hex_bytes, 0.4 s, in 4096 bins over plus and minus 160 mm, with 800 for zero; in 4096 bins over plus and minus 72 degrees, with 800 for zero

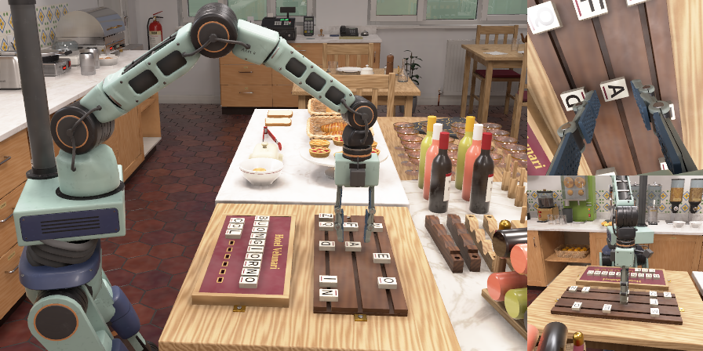R 200 577 1269, 0 100 0, 100 0 -8, 47. Base. Camera 629, 0 33 95, 100 1 0

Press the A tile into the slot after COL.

8028028D27FF8007F2A90800800800
